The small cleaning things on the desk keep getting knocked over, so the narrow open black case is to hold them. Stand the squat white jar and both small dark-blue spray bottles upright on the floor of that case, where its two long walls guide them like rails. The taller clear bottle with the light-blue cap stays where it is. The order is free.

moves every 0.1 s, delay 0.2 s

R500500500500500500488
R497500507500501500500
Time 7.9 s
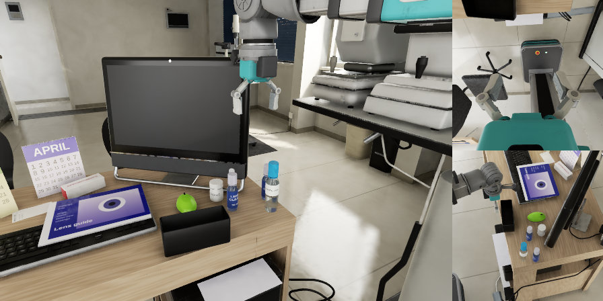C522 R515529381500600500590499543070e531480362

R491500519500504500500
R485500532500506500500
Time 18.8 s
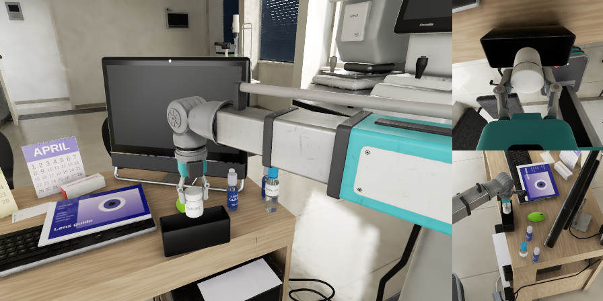C522 R481579383500600500594500533040e500531366

R500520500e499519500
R500526500e499522500
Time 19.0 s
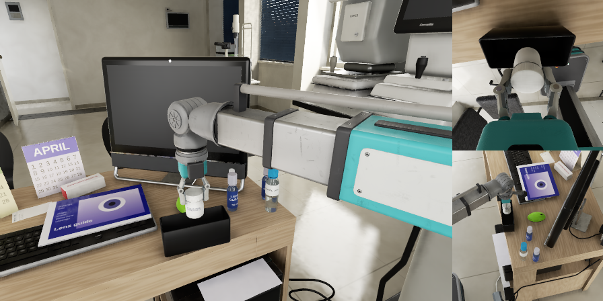C522 R482581383500600500594500533040e500531366

R500529500e499522500
R500528500e499522500
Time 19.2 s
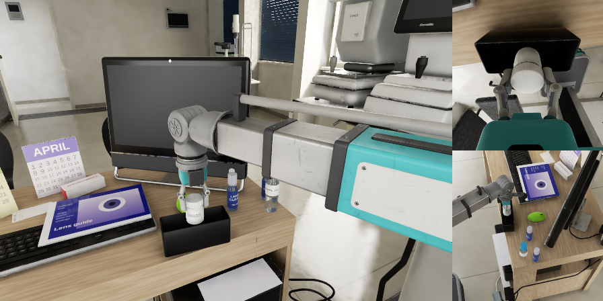C522 R481586383500600500594500533040e500535366

R500527500e499521500
R500526500e499522500
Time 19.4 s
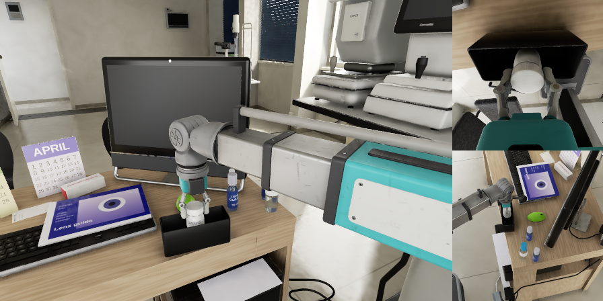C522 R481591383500600500594500533040e500541366

R500522500e499522500
R500513500e499513500
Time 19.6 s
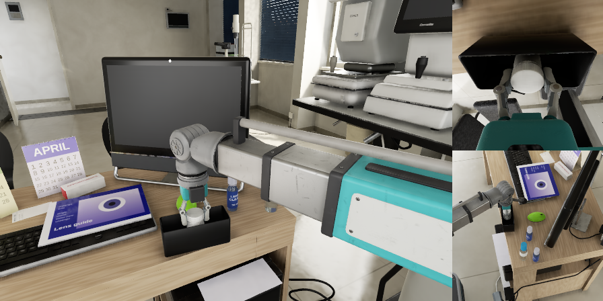C522 R481596383500600500594500533040e500545366

hold
hold
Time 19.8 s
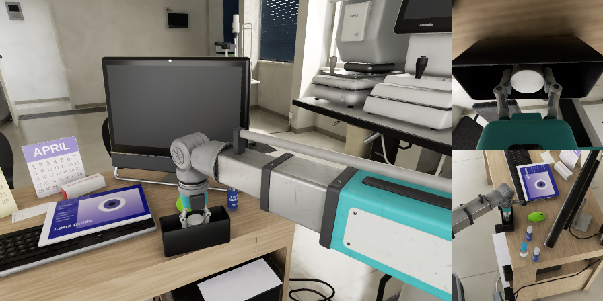C522 R481600383500600500594500533040e500550366

hold
hold
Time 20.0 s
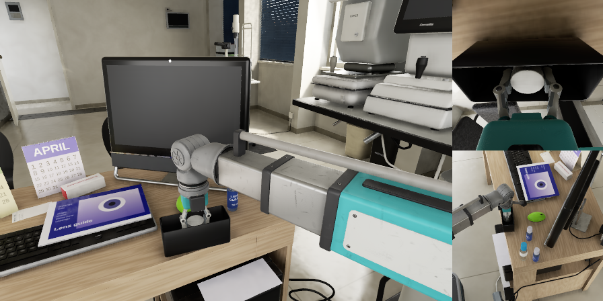C522 R481600383500600500594500533040e500551366

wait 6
R500500500500500500515
hold
hold
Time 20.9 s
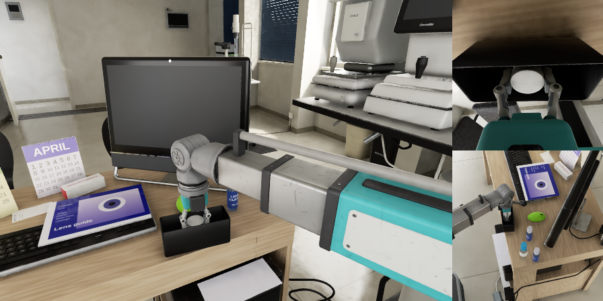C522 R481600383500600500594500533040e500551366

hold
hold
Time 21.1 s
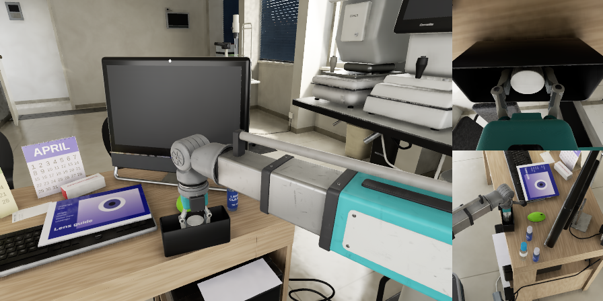C522 R481600383500600500594500533048e500551366

hold
hold
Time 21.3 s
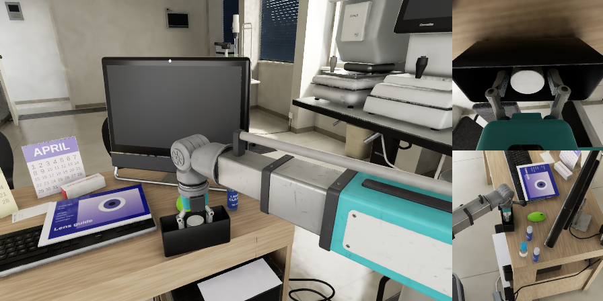C522 R481600383500600500594500533055e500551366

hold
R500498500
R500494500e500494500
R500486500e500486500
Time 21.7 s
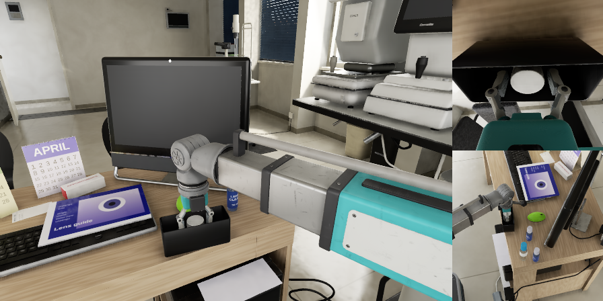C522 R481600383500600500594500533055e500551366

R500478500e500481500
R500473500e500478500
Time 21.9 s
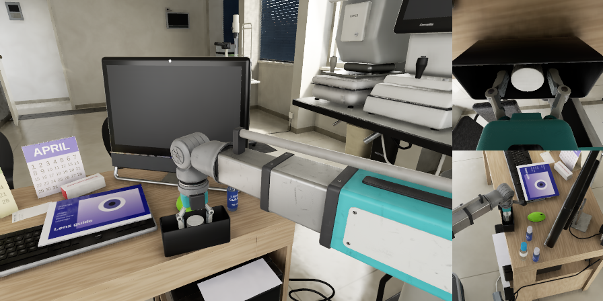C522 R481598383500600500594500533055e500550366

R500471500e500478500
R500472500e500478500
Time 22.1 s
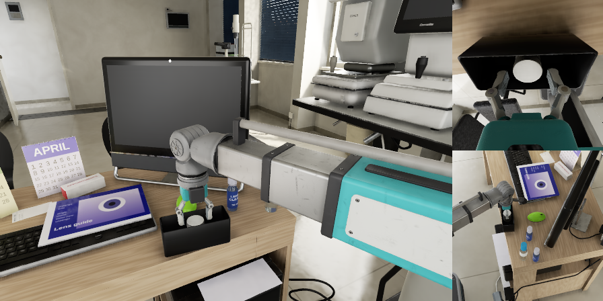C522 R481593383500600500594500533055e500546366

R500472500e500478500
R500472500e500479500
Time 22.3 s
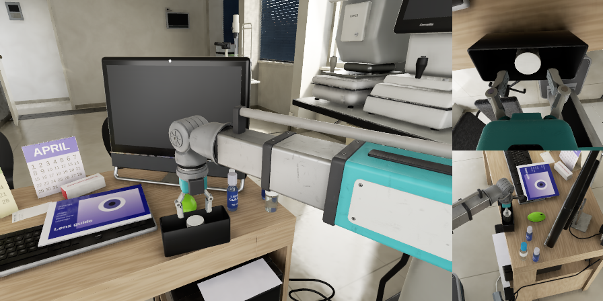C522 R481588383500600500594500533055e500541366

R500474500e500478500
R500479500e500479500
